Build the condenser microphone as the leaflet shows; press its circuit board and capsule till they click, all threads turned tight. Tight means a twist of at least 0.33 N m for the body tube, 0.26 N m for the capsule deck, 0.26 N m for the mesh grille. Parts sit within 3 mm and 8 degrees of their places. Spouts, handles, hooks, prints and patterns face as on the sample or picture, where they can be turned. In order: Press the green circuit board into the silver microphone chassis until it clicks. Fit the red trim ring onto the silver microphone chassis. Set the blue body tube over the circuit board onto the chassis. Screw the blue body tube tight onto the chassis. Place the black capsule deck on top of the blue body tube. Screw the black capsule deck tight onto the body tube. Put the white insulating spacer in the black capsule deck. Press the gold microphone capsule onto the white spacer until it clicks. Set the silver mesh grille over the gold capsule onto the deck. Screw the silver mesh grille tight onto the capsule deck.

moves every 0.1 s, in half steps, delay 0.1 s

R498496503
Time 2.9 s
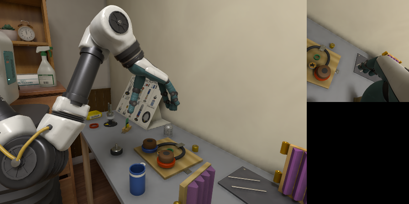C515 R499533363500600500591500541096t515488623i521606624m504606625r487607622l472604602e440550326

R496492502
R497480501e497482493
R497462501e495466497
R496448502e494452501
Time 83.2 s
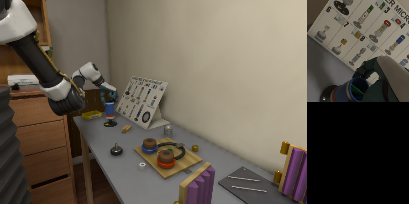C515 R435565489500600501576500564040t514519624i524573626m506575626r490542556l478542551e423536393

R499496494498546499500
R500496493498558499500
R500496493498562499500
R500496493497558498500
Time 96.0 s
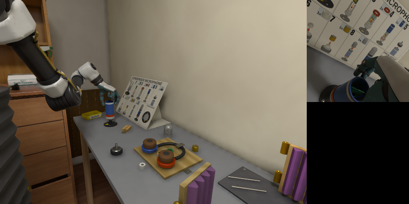C515 R435566489500600499586500551058t511510624i525584625m506582625r490541558l478540553e418534398

R499496497502462501500t502503501m500497501r500500503l500501504
R498496499502482501500i500498500r500500502l501499504
Rm500498500r500500502l501499504
Rr500500502
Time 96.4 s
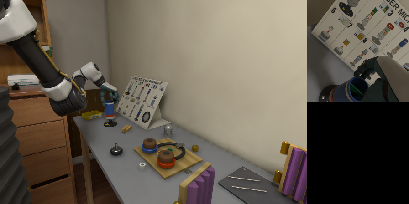C515 R435565489500600500572500570054t514512625i524581625m506581626r490540562l478540557e425536393

Rr500500502
Rt500504500i500495500m500495500r500500502
hold
Rt500504500i500495500m500495500
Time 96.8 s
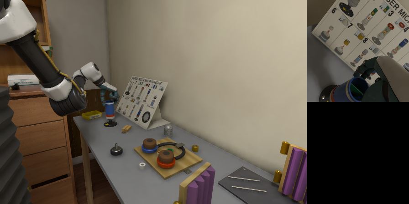C515 R435565489500600500572500570049t515514625i524578626m506578625r490540565l479539559e425536393

Rt500505500i500495500m500498500
Rt500500499i500494500m500500499
Rt501508499i499496500m500495499
Rt502526494i498488497m500487496r500501498l500501498
Rt504542486i497480494m499479493r500500497l500500497
Rt505545482i497477493m499478492l501500497
Rt505546482i497476493m499477492r500500497l501500497
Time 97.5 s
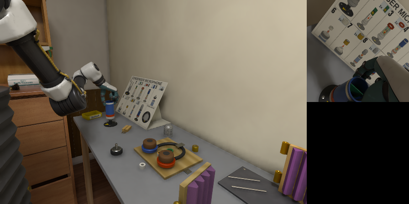C515 R435565489500600500572500570041t515518624i524574625m506575625r490541564l479539558e425536393

Rr500500497
Rl500500498
Rr500500497l500500498
hold
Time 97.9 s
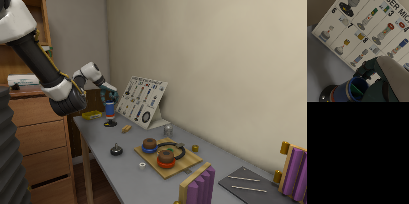C515 R435565489500600500572500570040t515519624i524574625m505574625r490540560l479539555e425536393

R499496497500506500500r500501497l500501498
R499496497500516500500
R499496497500532500500
R499496497501548498500r499501499l500501499
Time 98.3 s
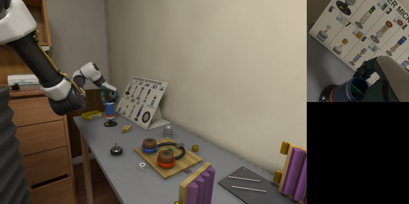C515 R435565489500600500576500565040t513519624i524573625m505574625r490541557l479540552e424536394

R501496496499554497500
R502496494498556499500
R503496492500552500500t516544482m500475490r500502499l500501499
R501496491500546500500t520544482
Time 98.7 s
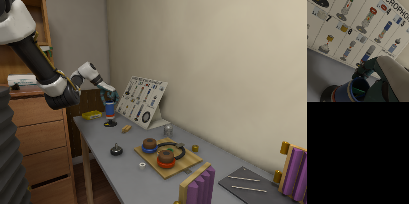C515 R435566490500600500592500539038t503520623i526571625m506575625r490542557l478541552e416533400

R502494489498538499500t524544482
R498494492498530499500t525545482
R497494498500520500500t525545481i495477492
hold
